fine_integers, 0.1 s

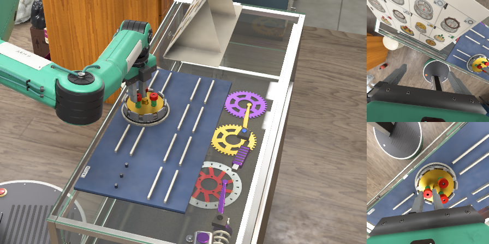R 512 -107 82, 0 0 -100, 70 71 0, 23. L 559 290 304, 0 0 -100, 0 -100 0, 110. Base. Camera 626 -1501 1170, 1 76 -65, 100 0 2
51176,-10668,8233,11876,29043,37,2268,55926,28976,30427,31403,14,-33,11000,0,0,0

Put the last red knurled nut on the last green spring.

51133,-10684,8060,18360,25484,52,0,55958,28962,30442,31403,17,-47,11000,-7,-3,-2
